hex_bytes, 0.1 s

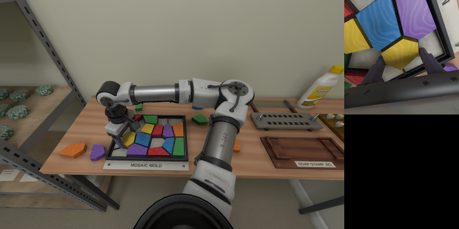R -189 473 332, -1 100 -1, -36 -1 -93, 73. Base. Camera 502, 0 71 70, 100 0 0

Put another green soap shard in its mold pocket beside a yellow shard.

8008007EE8008008003FA800800800
